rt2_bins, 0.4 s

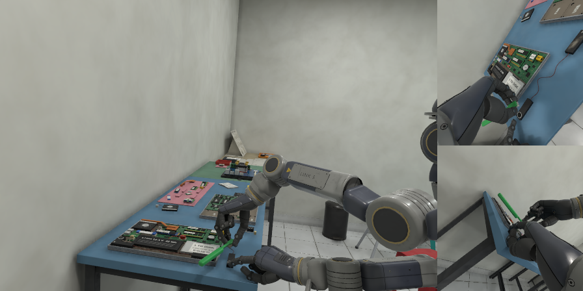R 507 -179 -13, 46 -44 -77, 78 -21 59, 0, tips 32 79 92, 29 109 122, 5 40 64, -10 37 59, -22 37 54. L 573 -229 60, 4 17 -98, -96 28 1, 7, tips 15 -34 125, 26 -54 125, 6 -57 125, -10 -43 56, -22 -42 51. Base. Camera 487 540 404, 17 -98 -11, -98 -18 7

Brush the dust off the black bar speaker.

0 128 128 128 128 128 128 255 128 128 128 128 128 128 128 128 128 128 128 128 128 128 128 127 129 123 134 130 126 255 128 128 128 128 128 128 128 128 128 128 128 128 128 128 128 128 128 128
